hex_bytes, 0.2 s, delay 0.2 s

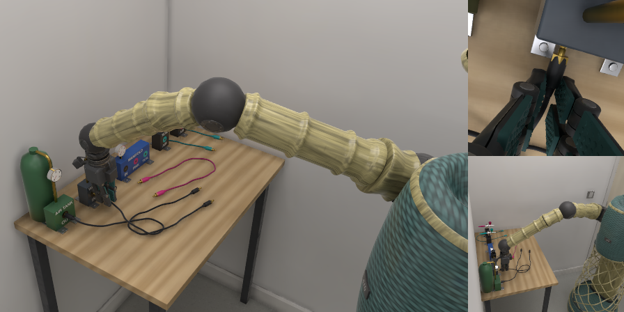R -309 955 1112, 5 100 8, 47 -10 88, 12. Base. Camera 1856, 5 57 82, 100 -9 0

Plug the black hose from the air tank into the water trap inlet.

80B801801800800800FFF800800800
